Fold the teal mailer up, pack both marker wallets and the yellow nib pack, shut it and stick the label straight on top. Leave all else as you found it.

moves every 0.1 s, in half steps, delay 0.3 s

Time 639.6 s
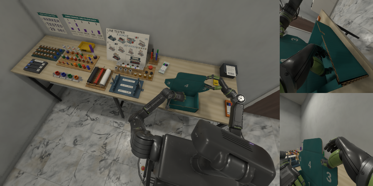C560 R615690378414537534496427568037t515521624i521573625m504573625r488574622l473576609e644712277 L577741371514591540403505522046t514484624i521422625m504422626r488422622l472420609e489716317

R493496498533500492500
R498496494535500491500 Lt511500501
R498496492536500493500e483504507
R497498490538500493500i500501500e497500503
R497498490537500491500e497500503
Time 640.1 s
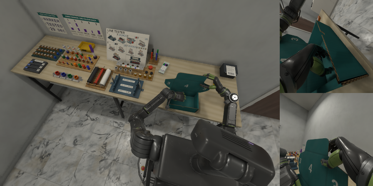C560 R607689380415533540491415552037t515521624i521573625m504573625r488574622l473576609e637714280 L577741371514591540403505522046t514484624i521423625m504422626r488422622l472420609e489716317

R496498489537500491500t497501500e488500508
R496498489538500493500e483500512 Lt512500500
R495500489539500492500t494502500i501500501e483498514
R495500491539500492500t494505500i501499500m500499500
R495502491539500490500t494509499i501496500m500498500
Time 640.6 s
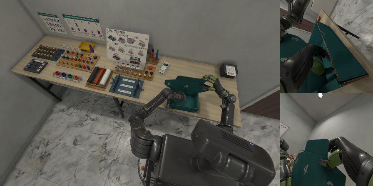C560 R607688377417524550485403521040t520519624i520574625m504573625r488574622l473576609e634715281 L577741371514591540403505522046t514484624i521423625m504422626r488422622l472420609e489716317

R495502491539500490500t494510498i501495499
R495502489541500491500t494508499
R495502489541500491500t493504500i501498500m500499500r500493500l500493500
R495502491539500492500t493500500
R495504491538500493500i501501500
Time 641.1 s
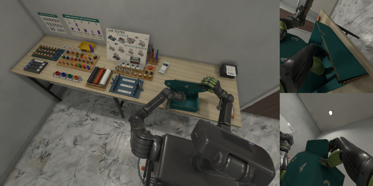C560 R607689374418511556477403487033t523523624i520572625m504571625r488574622l473576609e630714284 L577741371514591540403505522046t515484624i521423625m504422626r488422622l472420609e489715317

R495508489533500492500t492498500 Lt512500501
R494518487527500494500t492497500e509494503
R494532487515500495500m500501500e515500493
R495546491i501500500e506502494 Lt513500500
R496556499e501494504
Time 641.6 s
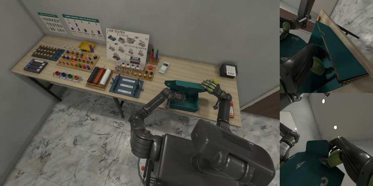C560 R606690371418498557472414457030t522526624i520572625m504570625r488567622l473569609e629711288 L577741371514591540403505522046t515484624i521423625m504422626r488422622l472420609e489715317

R495546506t497494501e501492510
R494504502
R493474498493500498500t498497501i500493500m500495499r500497499
R496458499485500500500
R499460502478500503500t498500500r500499500
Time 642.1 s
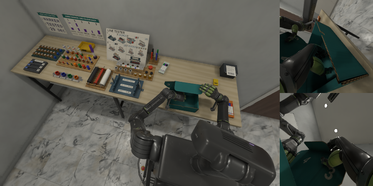C560 R606698370418495557472417452036t518527623i521578626m504575626r487571622l473569609e631711288 L577741371514590540403505522046t514484625i521423625m504422626r488422622l472420609e489715317

R500470506468500506500
R500482506465500509500t499499500
R500488506463500509500i501499500m500499500l500499500
R510488505467500508500
R541492496476500505500t499497501i500502500m500503501r500505500l500504500 Lt513500500
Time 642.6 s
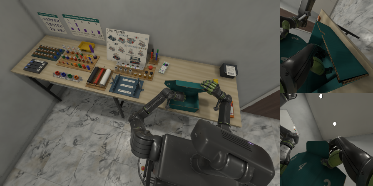C560 R606690371418504557474408470033t516523624i520572626m504570625r488567622l473569609e631714284 L577741371514591540403505522046t515484624i521423625m504422626r488422622l472420609e489716317

R561496488484502503500t499492501i500507500m500509501r500511500l500511500e541492483
R557500489482504503500t500490500i500509500m500511500r500514500l500514500
R542502493476506503500l500511500
R520504498470508503500
R509506501466510504500
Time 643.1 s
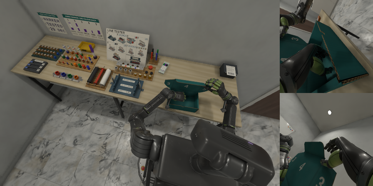C560 R615689371418514556479402494043t515518625i521576626m504576626r488575622l473576610e636715280 L577741371514591540403505522046t515484624i521423625m504422626r488422622l472420609e489716317

R505506503466510504500 Lt512500500
R505506503464510505500 Lt512500500
R505506503463510503500
R507506502463510503500
R509508501464510505500
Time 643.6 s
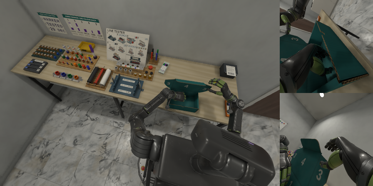C560 R620691371422529556483405525054t515512624i521581626m504581625r488582622l473584609e642716272 L577741371514590540403505522046t515484624i521423625m504422626r488422622l472420609e489716317

R511510501464510505500e542482473 Lt511500500
R513512502464510505500
R516516504464510505500
R516518504463510503500
R517518501463510503500
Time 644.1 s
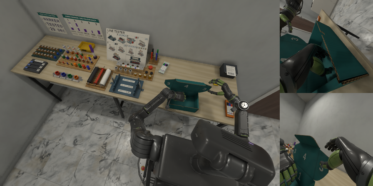C560 R624695371426545550490420559054t515512624i521581626m504581625r488582622l473584609e651714264 L577741371514591540403505522046t515484624i521423625m504422626r488422622l472420609e489716317

R516522499464510505500 Lt511499501
R516524497464510505500
R517526495463510503500
R517528495463510503500 Lt510499500
R517532493461510504500 Lt510499500
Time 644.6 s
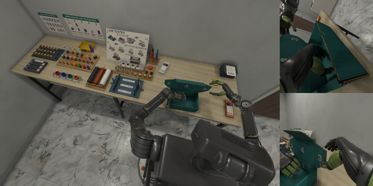C560 R629702372428558538500445583054t515512624i521581626m504581625r488582622l473584609e662706260 L577741371514591540403505522046t515484624i521423625m504422626r488422622l472420609e489716317

R515528493468510504500
R508514498482506501500
hold
hold
hold
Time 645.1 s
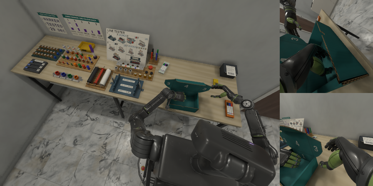C560 R634710370429566525509474596054t515512624i521581626m504581625r488582622l473584609e669698260 L577741371514591540403505522046t515484624i521423625m504422626r488422622l472420609e489716317

hold
Lt509499501
R498496499
hold
Lt509499500
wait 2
R472508504
R449516505504500499500
R457516490510500497500 Lt509498500
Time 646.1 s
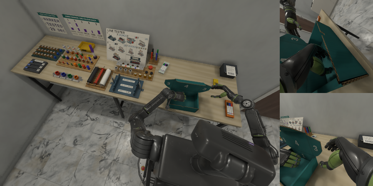C560 R634710370429567524509475596054t515512624i521581626m504581625r488582622l473584609e669697260 L577741371514591540403505522046t514484625i521423625m504422626r488422622l472420609e489716317

R477514472516500497500e502512460
R488512462524500495500e501516448
R489514457525498494500
R482516455518498497500
R474514456
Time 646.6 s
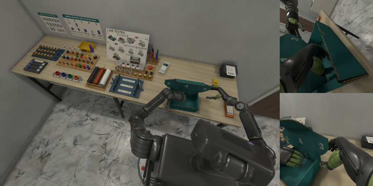C560 R626714368430566529509468594054t515512624i521582626m504581625r488582622l473584609e668700256 L577741371514591540403505522045t514483624i521423625m504422626r488422622l472420609e489716317

R464506463494500502500i500495500
R453498475484500503500i500494499
R446488489478498505500i500493499
R446482502475498506500
R448480514476498505500i500495500
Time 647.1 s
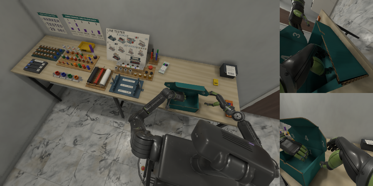C560 R621717357432563536509457590056t515512624i521585626m504581625r488582622l473584609e668703244 L577741371514591540403505522046t514484624i521423625m504422626r488422622l472420609e489716317

R455482518480500504500
R489494505496500499500
R526508488511500496500i501500501
R545514484518500497500i501502501
R550512491520500496500
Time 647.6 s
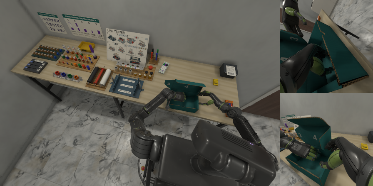C560 R609713357429566523510477597053t515512624i520578625m504581625r488582622l473584609e668701252 L577741371514591540403505522046t514484624i521423625m504422626r488422622l472420609e489716317

R549510504520500496500i500503500
R545508511516500497500
R528502510510500497500i500502500
R509500503
Lt508499501
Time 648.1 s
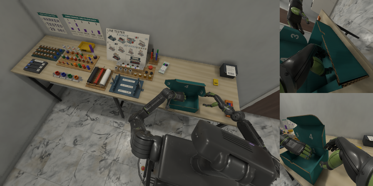C560 R620716356431564533509463592054t515512624i521579626m504581625r488582622l473584609e670699244 L577741371514591540403505522046t514484624i521423625m504422626r488422622l472420609e489716317

hold
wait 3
R497500503
hold
R498500501
hold
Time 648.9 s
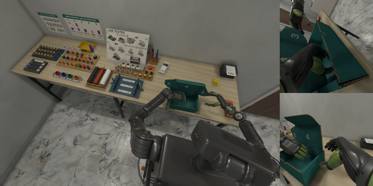C560 R624717357431564535508459591054t515512624i521581626m504581625r488582622l473584609e670701244 L577741371514591540403505522046t514484625i521423625m504422626r488422622l472420609e489716317

hold
R508498491503496495500 L495488497497498497500
R514498483505490488500t500504500i500496500m500496500r500496500l500496500 L493458498494496495500t508503500i500496500m500496500r500496500l500496500e499498504
R501496477508484479500t500508500m500498500 L487438498488490489500t503504500e497496505
R483496472511482474500t500504500m500497500 L481436493483484484500t495504500
R472496471512480471500t500509499i500495499m500497499 L474438496480478483500t494502500l500499500
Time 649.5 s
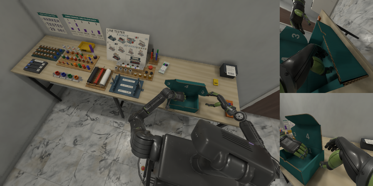C560 R625717356432565535505458590054t515512624i521581626m504581625r488582622l473584609e670701244 L576739370514591539402505521045t520483625i521423625m504422626r488422622l472420609e489715317

R466498471512478471500t500499500i500500499m500499500e510484497 L468444497478476482500
R465498475510480472500i500501500 L463452501478478482500
R466498477510480472500 L459458502478478484500
R465498481511480474500 L451466505478478484500
R462498486512478471500 L444474509478476482500
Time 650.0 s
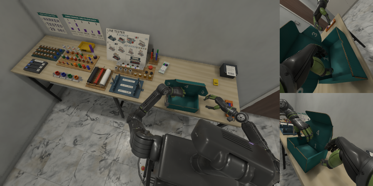C560 R620717349445577531477451584042t515520624i521576625m504577625r488578622l473580609e672698241 L570723369522594526403522501053t516487625i521419625m504418626r488418622l473416609e486715317

R462496493512478471500 L442482509478476484500
R463496501511480474500 L441488512478478484500e473510475
R464496505511480474500 L443494513478478484500
R466496511512480471500 L445498513478478484500
R467498514512480471500 L450496513478478482500
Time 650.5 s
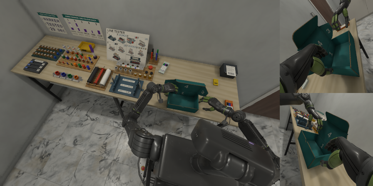C560 R611718345461587530448452571046t515517624i521577625m504578625r488578622l473580609e673696244 L557716371533593512410535474053t516487625i521419625m504418626r488418622l473416609e477716312

R465500517510480472500 L452498515478478482500
R467504521511480474500 L455498516478476484500
R466508525513480473500 L460498519478476484500
R465516528512480471500 L465496523478478484500
R465526530512478471500 L470496526478478484500
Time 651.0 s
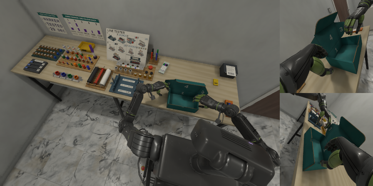C560 R603718350479592534424463554046t515517624i521577625m504578625r488578622l473580609e670697256 L543715375548588501425541448053t516487625i521419625m504418626r488418622l473416609e471718305

R467538535510480472500 L477494528478478484500
R468546539511480474500 L486492529478478484500
R471552542513480473500 L495488531478478484500
R475556541513480473500 L504488532478476484500
R485552526507488483500 L514486531478476484500e533506513
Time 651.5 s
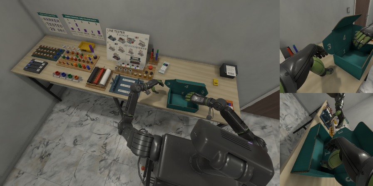C560 R594726359496591542408481534046t515517624i521577625m504578625r488578622l473580609e663699271 L535714382562578495446538425053t516487625i521419625m504418626r488418622l473416609e471719302

R495544506 L518486530481478485500
R501536498 L514488517489486491500
R501524498 L507494502
R499516496
R499516496
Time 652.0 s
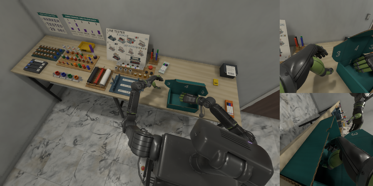C560 R589740366505588548403494522046t515517624i521577625m504578625r488578622l473580609e655702279 L538711391574567495469528409053t516487625i521419625m504418626r488418622l473416609e477720306

hold
hold
R504514499t503501501
Rt504501501
hold
Rt505501500
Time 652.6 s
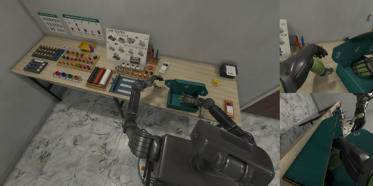C560 R589742366505587548403494522047t513515624i521577625m504578625r488578622l473580609e654704278 L538710391574567496469528409053t516487625i521419625m504418626r488418622l473416609e478720306

hold
Rt506501500 L502500501
hold
Rt506502501
Rt507502501
Ri501501500
L513504496
Rt507502501 L538512488
L541516477504500499500
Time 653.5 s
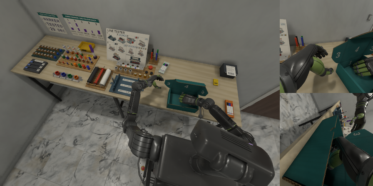C560 R589742366505587549403494522047t513516624i521577625m504578625r488578622l473580609e654704278 L538710391574567496469528409053t516487625i521419625m504418626r488418622l473416609e478720306

Rt508502500 L521514466510498497500
Ri499500500 L500514460518500497500
Rt508501500 L492514461525500494500
Ri499499500 L493516458524500495500
L500518452513500496500
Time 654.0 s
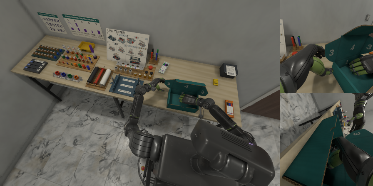C560 R590742366506587549403494522046t514517625i522578625m504578625r488578622l473580609e654703278 L545714385575566500470533411054t516487625i521419625m504418626r488418622l473416609e481723301

Rt509501500 L510512451500500500500i501504500
L524502455489502504500i501506500
L537494464480502504500
Rt509501501 L545486476476502505500t499500500i500506500
L550482487476500505500i500506500e535500531
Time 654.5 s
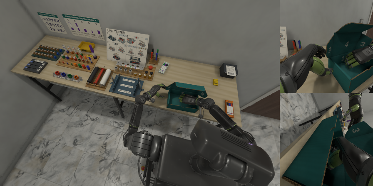C560 R589742366506587549403495522046t514516624i521577625m504578625r488578622l473580609e654703278 L545717373577564508471544415055t516487625i521415625m504418626r488418622l473416609e480728285

L553480494476500505500e543500539
Li501503500e523498526
Rt509502500 L490502501504502499500
L458512505516500497500i501499500
Rt509501500 L449516510520500496500i500498500
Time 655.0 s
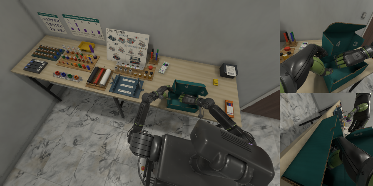C560 R589742366506587549403495522047t514516625i521577625m504578625r488578622l473580609e654703279 L557713368574567494470525408052t515487625i521422625m504418626r488418622l473416609e486729289

L453512518520500496500i500497500
L457508530518500497500
Rt510501500 L468506526513500496500i500498500
L487502512
Rt510501501 L497500503
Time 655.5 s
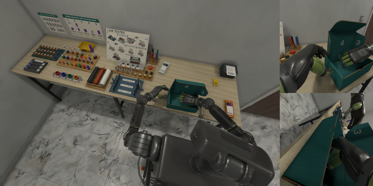C560 R589742366506587549403495522046t514516624i521577625m504578625r488578622l473580609e654703278 L546717371576565503471539413053t515487625i521420625m504418626r488418622l473416609e480728285

hold
hold
R503486495 L489500491501506504500
R503456489t510501500 L481502479504514507500t500506499i500494500m500494499r500494500l500495500
R505430469t503500500 L490500459508522512500t500508499i500492500m500492499r500492500l500492499
R507422441t494499499 L508496443509528516500
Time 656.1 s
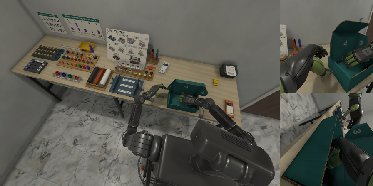C560 R589742366506587549403495522046t515516625i521577625m504578625r488578622l473580609e654703279 L543717374577564506471543414054t515487625i521419625m504418626r488418622l473416609e478727285

R512426423t492499499 L523492439509530516500t500504500m500497500l500498500
R513442414t493499499 L532490440511530515500l500499500
R514468410500500500500 L539490442511530515500e497494518
R517498407 L544492445509532516500e503496522
R520532414 L548492444509532516500
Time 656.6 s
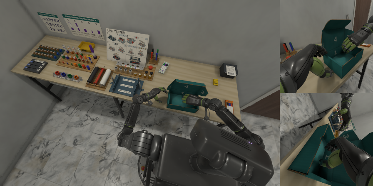C560 R591726355505588548403494522046t518517624i521577625m504578625r488578622l473580609e662698274 L542717363569572495449544426069t515495624i521412625m504411625r487410622l472408608e470725285

R519560425500500500500 L547490442511530515500
R517578438 L547488442509530516500
R516586449499500498500 L544490447509528514500
R514592456 L527494466507518508500
R510592459
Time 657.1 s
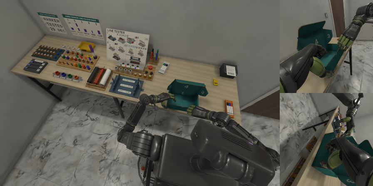C560 R596729332505587548403493522047t515516624i521577625m504578625r488578622l473580609e671696254 L554716347554583485424540449070t515496624i521411625m504411625r487410622l472408608e470723291

R510590457
R508584458
R504552474
R501516491
hold
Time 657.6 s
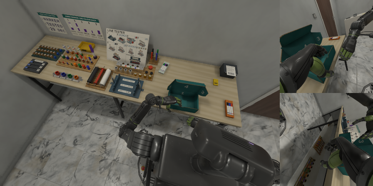C560 R600754320505588548403494522047t515516624i521577625m504578625r488578622l473580609e672698239 L560715340545587482415536461070t515496624i521411625m504411625r487410622l472408608e472722296

hold
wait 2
L499498498
R500496500
L499498498
hold
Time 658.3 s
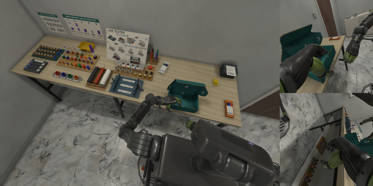C560 R601761316506588548403494522047t515516624i521577625m504578625r488578622l473580609e671698236 L560715340546587482415536461070t515496624i521411625m504411625r487410622l472408608e472722296

hold
B500498500
B500492500
B500483500
B500474500
B500466500
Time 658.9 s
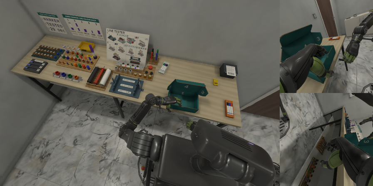C560 R601761317506588548403494522047t515516624i521577625m504578625r488578622l473580609e671698236 L560715339546587482415536461070t515496624i521411625m504411625r488410622l472408608e472722296

B500458499
B500451499
B500447500
B500443500
B500440500
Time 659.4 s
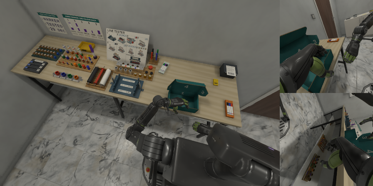C560 R616761312506588548403494522047t515516624i521577625m504578625r488578622l473580609e686698232 L575715335546587482415537461070t515496624i521411625m504411625r488410622l472408608e487722292

B500438499
B500438499
B500438499
B500440500
B500443500
